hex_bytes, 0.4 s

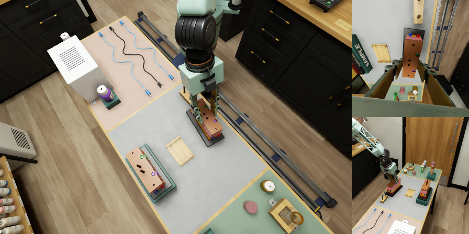R 86 680 287, 16 94 -30, 88 0 47, 53. Base. Camera 815, -5 93 38, 100 6 0

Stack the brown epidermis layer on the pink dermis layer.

80C7FF822800800800C06800800800
